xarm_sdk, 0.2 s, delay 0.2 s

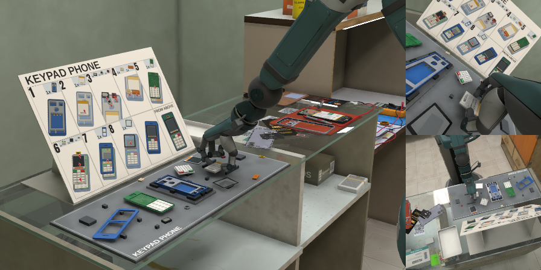R 594 -69 18, 2 7 -100, 97 -26 0, 17, tips 17 24 107, 17 69 108, 6 44 66. Camera 74 1033 534, 43 -84 -33, -89 -45 -1
arm.set_servo_cartesian([593.8, -68.8, 17.5, -179.9, -4.3, 74.8])
arm.set_gripper_position(151)
arm.move_thumb(17.1, 24.1, 106.6)
arm.move_index(17.0, 68.6, 107.8)
arm.move_middle(6.2, 43.7, 65.6)

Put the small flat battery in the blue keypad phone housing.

arm.set_servo_cartesian([532.2, -116.2, 25.3, -180.0, -4.2, 68.5])
arm.set_gripper_position(19)
arm.move_thumb(17.1, 26.8, 105.4)
arm.move_index(17.6, 65.2, 106.7)
arm.move_middle(6.2, 44.7, 64.0)
